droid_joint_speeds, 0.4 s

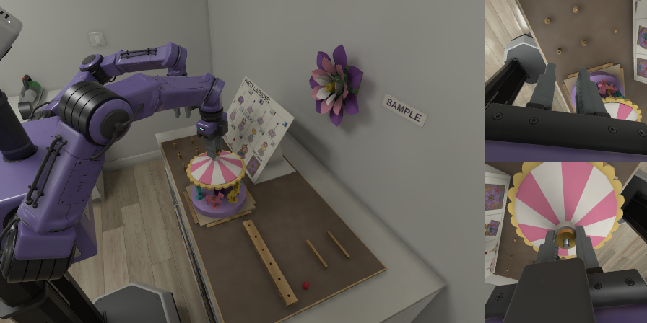R joints 147 -8 31 78 13 -84 116, 518 -13 230, 0 0 -100, -84 -54 0, 27. L joints 117 51 83 98 -26 -127 -30, 492 229 253, 0 0 -100, 84 -55 0, 30. Torso joints 742. Camera 280 -687 755, 35 70 -63, 89 -45 -1

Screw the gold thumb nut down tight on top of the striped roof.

[0.15, -0.31, -0.35, 0.00, 0.52, 0.02, 1.42, 1.00, 0.00, 0.00, 0.00, 0.00, 0.00, 0.00, 0.00, 0.68, 0.000]
